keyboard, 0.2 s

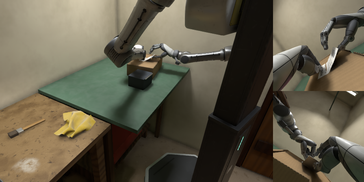R 124 417 1248, -81 50 31, -47 -87 17, 22, tips 15 30 134, 25 68 135, 7 68 135, -11 69 131. L 50 451 1276, 21 78 58, -27 62 -74, 0, tips 18 -49 133, 17 -58 136, 7 -48 70, -11 -46 62. Base. Camera 1350, 1 50 87, 100 -3 0

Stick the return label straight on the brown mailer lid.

R> x1 L> thumb 1 1 1
